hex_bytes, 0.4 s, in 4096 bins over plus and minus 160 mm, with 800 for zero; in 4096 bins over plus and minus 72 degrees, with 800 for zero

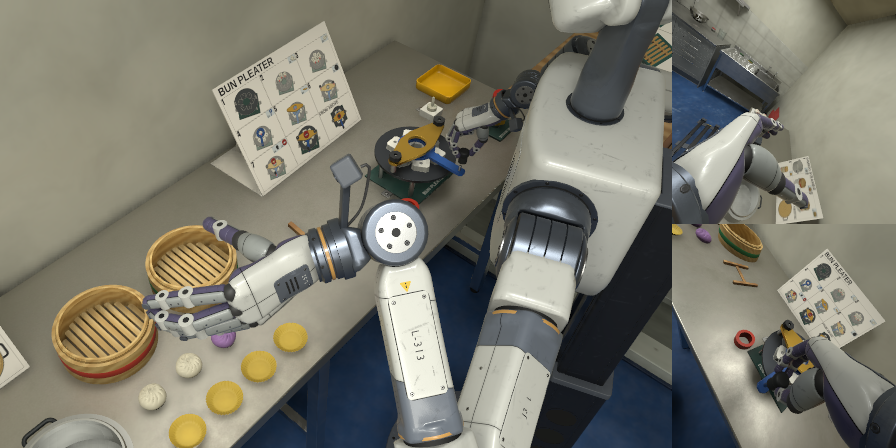R 361 1059 1217, 0 100 1, -98 0 19, 18, tips 10 30 124, 25 62 125, 5 64 126, -10 44 56, -22 42 50. L -137 553 440, -90 22 37, 37 -4 93, 96, tips 15 12 123, 21 -106 124, 4 -106 125, -13 -107 122, -28 -104 102. Base. Camera 1220, 3 74 67, 100 -4 0

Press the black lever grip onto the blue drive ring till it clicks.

8088088297EB7F27F2F8882B81D7ED7F97FA7F38077F07F6800800800800800800800800800800800800000800800800800800800800800800800800800800800800800800800
